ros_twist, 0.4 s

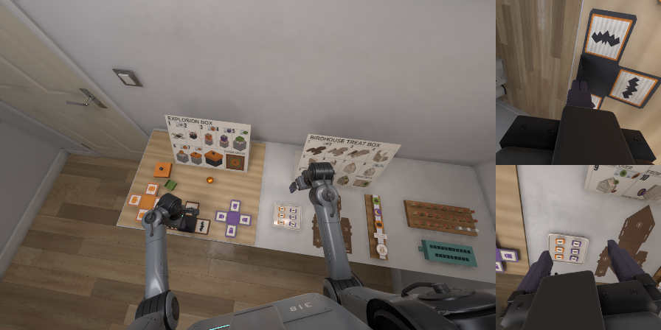R 359 -293 202, 0 0 -100, 0 -100 0, 94. L 319 290 84, -33 12 -94, 88 -32 -35, 0. Base. Camera 215 -11 989, 36 -7 -93, -20 -98 0

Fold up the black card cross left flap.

right_twist: {linear: {x: 0.000, y: 0.000, z: 0.000}, angular: {x: 0.00, y: 0.00, z: 0.00}}
right_gripper: {position: 0.094}
left_twist: {linear: {x: 0.071, y: -0.025, z: -0.062}, angular: {x: 0.06, y: 0.11, z: 0.00}}
left_gripper: {position: 0.004}
cmd_vel: {linear: {x: 0.000, y: 0.000}, angular: {z: 0.000}}
